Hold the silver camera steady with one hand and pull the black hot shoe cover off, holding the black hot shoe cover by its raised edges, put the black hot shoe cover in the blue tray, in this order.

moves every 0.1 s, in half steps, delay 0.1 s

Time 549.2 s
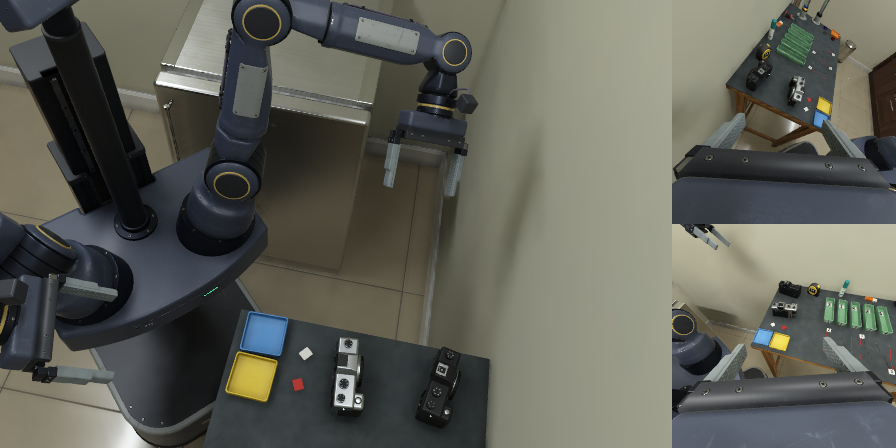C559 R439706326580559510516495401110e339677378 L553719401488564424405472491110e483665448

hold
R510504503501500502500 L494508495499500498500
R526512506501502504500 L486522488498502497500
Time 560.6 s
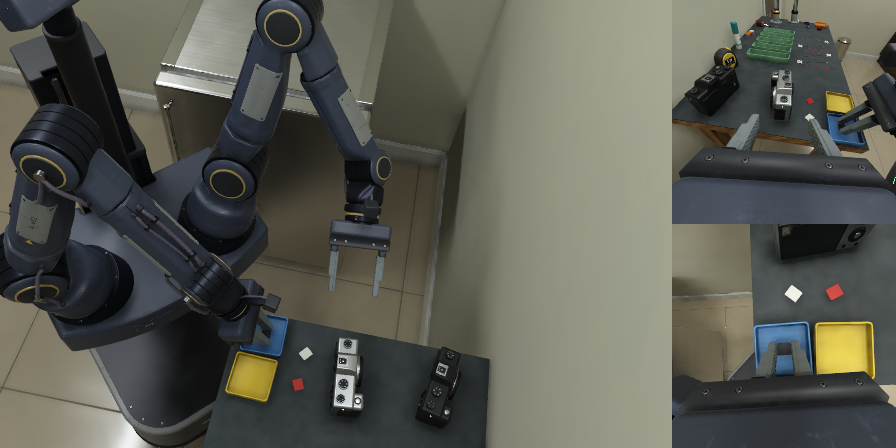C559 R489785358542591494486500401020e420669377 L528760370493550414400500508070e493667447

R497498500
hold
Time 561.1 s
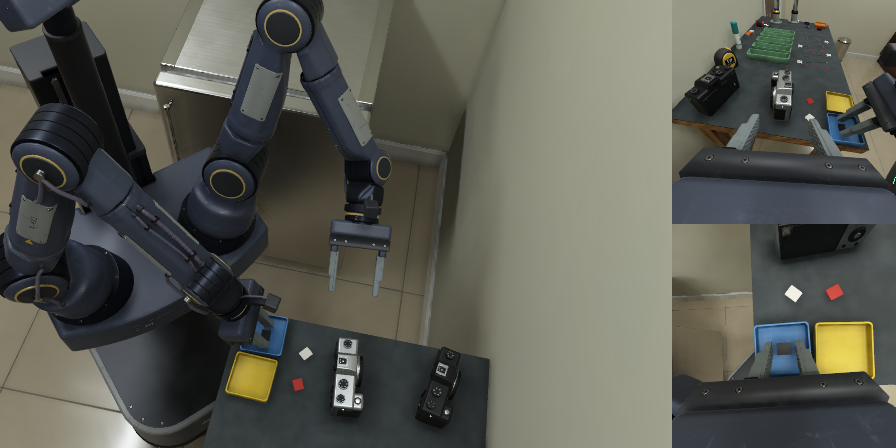C559 R489785358542591494486500401032e420669377 L528760370493550414400500508070e493667447

R496480501500500500505
R494464502
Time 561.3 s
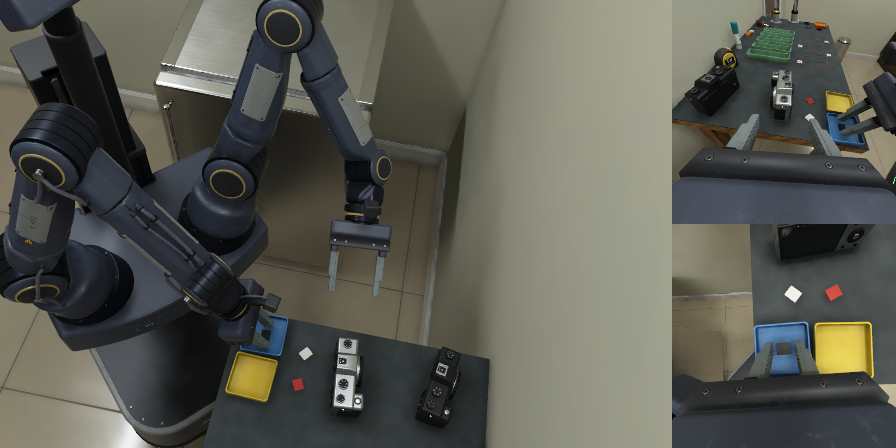C559 R489784358542591494486500401032e419669378 L528760370493550414400500508070e493667447

R491450501500500500518
R485436503
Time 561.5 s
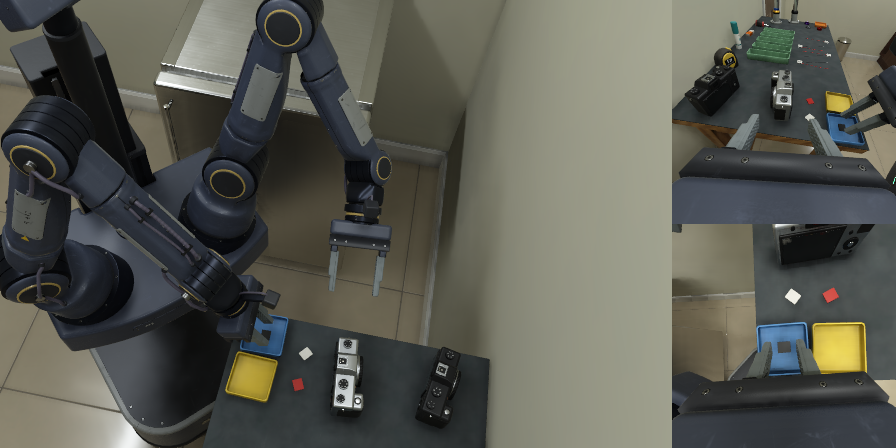C559 R488780358542591494486500401042e417668380 L528760370493550414400500508070e493667447

R476424504500500500511
R472424505
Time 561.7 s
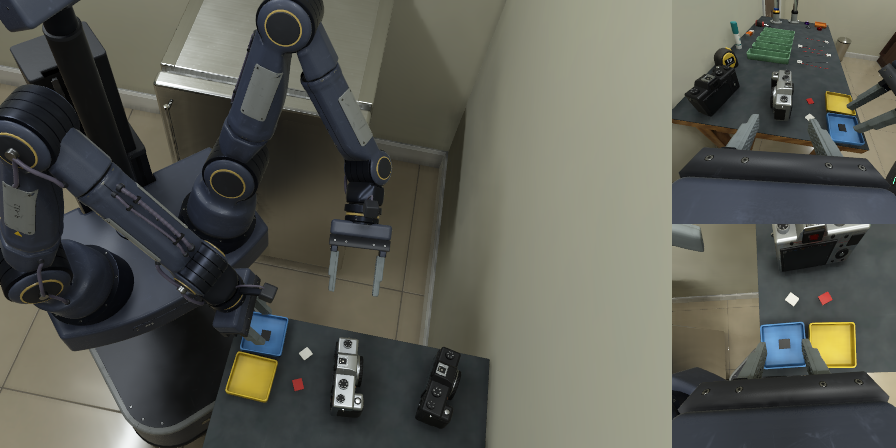C559 R487772358542591494486500401057e411666382 L528760370493550414400500508070e493667447

R473434504e436494530
R478450503e453498528
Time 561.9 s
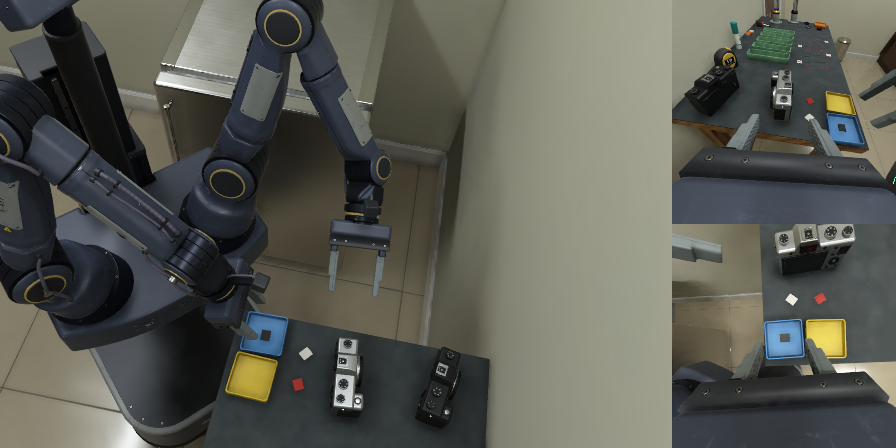C559 R484765359542591494486500401060e403665385 L528760370493550414400500508070e493667447

R485466503e470500521
R493484500
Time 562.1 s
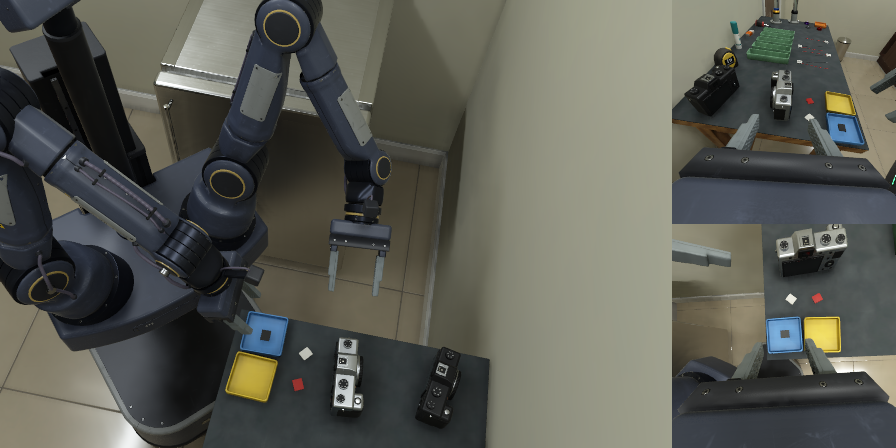C559 R482760359542591494486500401060e397664388 L528760370493550414400500508070e493667447

hold
hold
